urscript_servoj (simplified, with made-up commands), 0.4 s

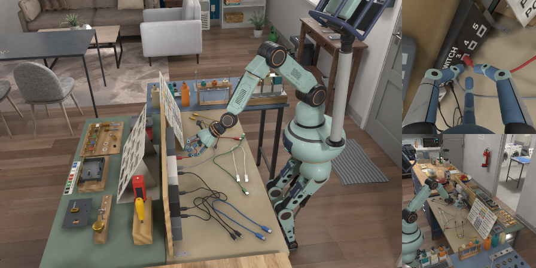R joints -21 35 106 48 -24 144, 634 176 968, 77 0 -64, -64 -3 -77, 21, tips 0 -19 147, 16 9 147, -16 10 147. Torso joints 293. Base. Camera 707 1479 1965, -8 -82 -57, -99 11 -2
servoj([-0.3659, 0.6056, 1.8546, 0.8446, -0.4110, 2.5128])
rq_move(217)
set_thumb([0.000, -0.019, 0.147])
set_index([0.016, 0.009, 0.147])
set_middle([-0.016, 0.010, 0.147])
set_torso([0.293])
set_base([0.000, 0.000, 0.0000])

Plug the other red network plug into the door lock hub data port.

servoj([-0.2397, 0.4632, 1.8914, 0.6608, 0.0219, 2.2675])
rq_move(208)
set_thumb([0.000, -0.021, 0.147])
set_index([0.019, 0.011, 0.147])
set_middle([-0.018, 0.011, 0.147])
set_base([0.000, 0.000, -0.0001])
